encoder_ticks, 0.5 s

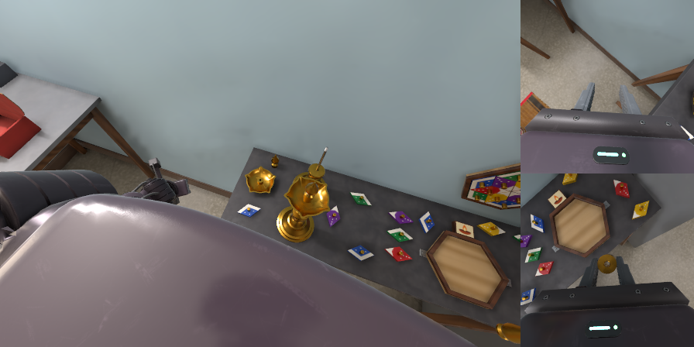R joints -8 112 -57 110 -1 -14 -51, 319 -570 202, 40 -23 -89, -49 -87 0, 31. L joints -56 36 11 119 -1 -49 -109, 273 435 120, 36 35 -86, 68 -73 0, 44. Torso joints 875. Base. Camera 111 28 818, 43 22 -87, 45 -89 0
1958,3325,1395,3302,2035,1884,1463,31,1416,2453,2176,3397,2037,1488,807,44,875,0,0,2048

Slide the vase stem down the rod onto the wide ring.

1994,3389,1470,3516,1949,1768,1480,0,1416,2453,2176,3397,2036,1488,807,44,875,0,0,2048
